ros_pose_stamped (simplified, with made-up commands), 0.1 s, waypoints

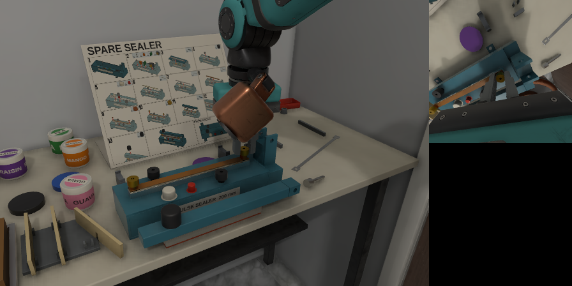R 563 107 89, 0 0 -100, -5 -100 0, 18. Camera 33 313 379, 86 -24 -45, -27 -96 0
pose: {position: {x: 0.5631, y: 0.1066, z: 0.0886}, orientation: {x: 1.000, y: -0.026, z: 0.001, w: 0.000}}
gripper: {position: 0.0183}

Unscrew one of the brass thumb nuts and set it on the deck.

pose: {position: {x: 0.5627, y: 0.1070, z: 0.0913}, orientation: {x: 0.998, y: -0.065, z: 0.000, w: 0.000}}
gripper: {position: 0.0283}
